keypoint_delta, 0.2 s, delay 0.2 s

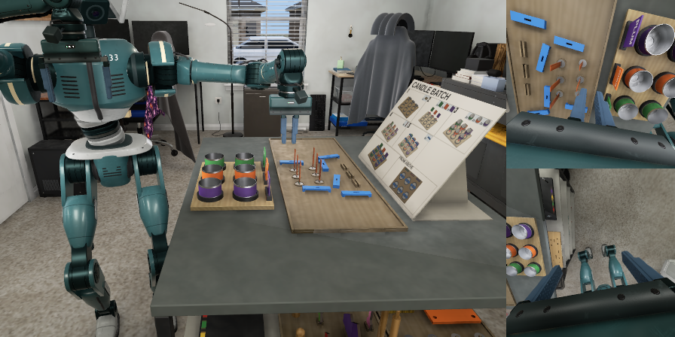R -396 155 813, 0 100 0, -95 0 -31, 110. L 100 300 939, 1 100 -1, -100 1 1, 16. Base. Camera 430, 0 38 92, 100 0 0

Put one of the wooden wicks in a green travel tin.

R500500500500500500500500500 L528527517500499499500500501 B500500500
